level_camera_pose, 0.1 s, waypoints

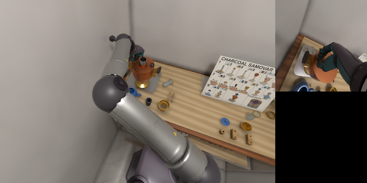R -16 603 608, -1 100 -1, 55 1 83, 19, tips 15 29 124, 24 63 125, 6 63 125, -9 40 59, -21 40 53. Base. Camera 858, 0 86 51, 100 0 0
R496651402499600499555501583019t500500500i500500500m500500500r500500500l500500500 B500500500

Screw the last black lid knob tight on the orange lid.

R496651402501600500570499571005t502521493i498490497m500490496l500501498
